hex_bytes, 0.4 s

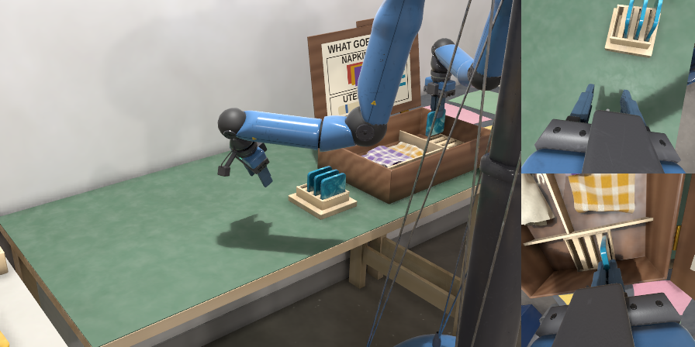R 599 747 2079, 0 100 0, -59 0 81, 8. L -9 733 1561, 29 84 45, 62 20 -76, 50. Base. Camera 1678, 0 42 91, 100 1 0

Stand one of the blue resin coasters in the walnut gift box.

7EB7F985A800800800F04800800800800800800782800800800
